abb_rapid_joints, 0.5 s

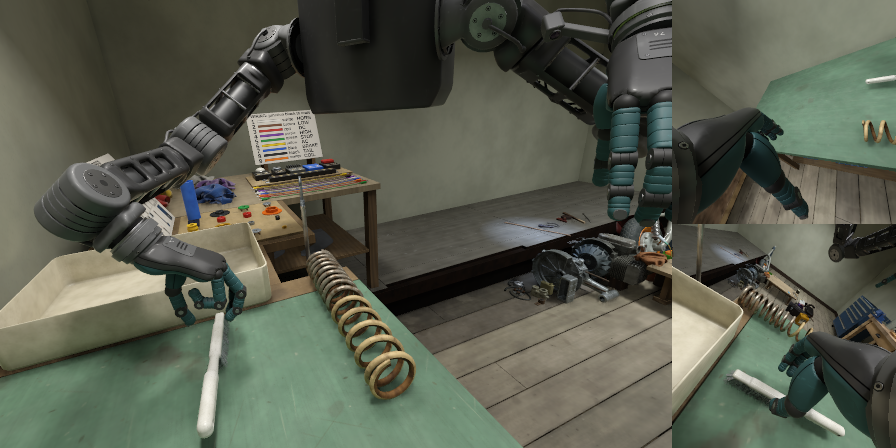R joints 48 14 -50 61 79 -96 -99, 518 -65 899, 0 0 -100, -68 73 0, 43, tips 15 18 124, 23 76 125, 6 76 125, -10 40 66. L joints -22 48 34 138 53 -86 17, 391 403 1091, 0 0 -100, -100 0 0, 96, tips 15 12 123, 21 -106 124, 4 -106 125, -13 -107 122. Torso joints 445. Base. Camera 773 321 1182, -81 -48 -35, -48 87 -7
T_ROB_R: MoveAbsJ [48.2,13.8,-50.4,60.9,79.0,-95.8,-98.5], vmax, fine, tool0;
T_ROB_R: g_MoveTo 43.0;
T_ROB_R: Set_thumb [15.1,17.9,124.2];
T_ROB_R: Set_index [23.5,75.7,125.3];
T_ROB_R: Set_middle [6.0,76.2,125.1];
T_ROB_R: Set_ring [-10.1,40.4,66.0];
T_ROB_L: MoveAbsJ [-21.9,47.7,33.6,138.0,52.5,-85.5,17.5], vmax, fine, tool0;
T_ROB_L: g_MoveTo 96.0;
T_ROB_L: Set_thumb [15.0,12.0,123.1];
T_ROB_L: Set_index [21.1,-105.6,124.2];
T_ROB_L: Set_middle [4.0,-106.2,125.3];
T_ROB_L: Set_ring [-12.6,-106.9,121.5];
Set_torso [445.0];
Set_base [0.0,0.0,0.0];

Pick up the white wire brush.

T_ROB_R: MoveAbsJ [47.8,13.4,-50.8,59.5,78.6,-95.3,-100.2], vmax, fine, tool0;
T_ROB_R: g_MoveTo 43.7;
T_ROB_R: Set_thumb [15.2,17.1,124.2];
T_ROB_R: Set_index [23.4,76.2,125.3];
T_ROB_R: Set_middle [6.0,76.7,125.1];
T_ROB_R: Set_ring [-10.0,40.4,66.3];
